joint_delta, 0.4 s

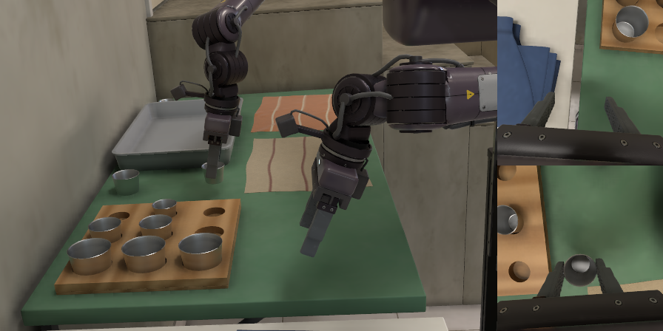R joints 72 38 -101 99 -63 -28 145, 469 -140 66, 22 1 -98, 2 -100 -1, 46. L joints -47 -3 25 143 -56 -63 42, 278 264 113, 39 0 -92, 0 -100 0, 75. Torso joints 837. Base. Camera 272 1133 556, 9 -93 -36, -99 -7 -8

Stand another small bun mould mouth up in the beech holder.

R529403539385442544504497 L502500500499498499501500 B500500500
